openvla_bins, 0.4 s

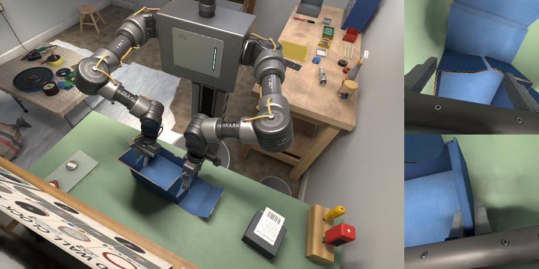R -264 127 1018, -28 83 49, -85 -45 26, 9. L -42 176 937, -14 73 67, -47 55 -69, 106. Base. Camera 922, 5 -61 -79

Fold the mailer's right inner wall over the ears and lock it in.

131 120 115 129 128 127 13 128 128 128 128 128 128 247 128 128 128
